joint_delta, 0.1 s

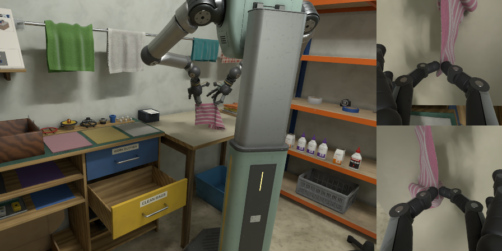R joints 43 26 -54 81 -60 -30 98, 597 -47 952, 26 39 -88, 92 18 35, 0, tips 0 -11 144, 23 84 142, 0 6 146, -23 84 142. L joints 46 36 -69 96 -52 -39 130, 565 87 952, 38 -25 -89, -92 -19 -34, 0, tips 0 11 145, 23 -84 142, 0 -6 145, -23 -84 142. Torso joints 933. Base. Camera -992 514 1286, 93 -22 -29, -22 -97 6

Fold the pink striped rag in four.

R497475487474517490490500t500504498i500499500m500494497r500500500 L491516502493509519483499t500496499i500501500m500505498r500500500 B500500500
